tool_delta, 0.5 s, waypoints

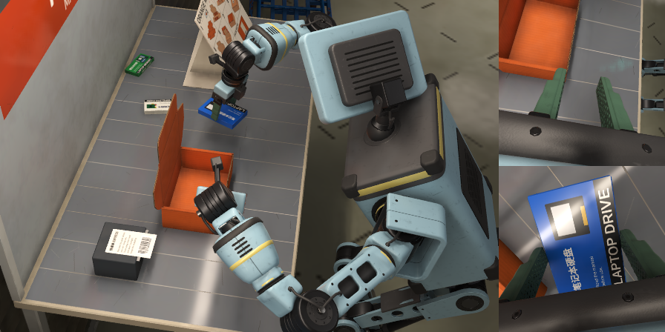R -3 1289 1542, -17 98 12, 55 -1 84, 84. L 10 1200 1094, 10 70 70, 99 1 -16, 36. Base. Camera 2213, 4 70 71, 100 -6 0

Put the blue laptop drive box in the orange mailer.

R429317488509501459499 L500500500
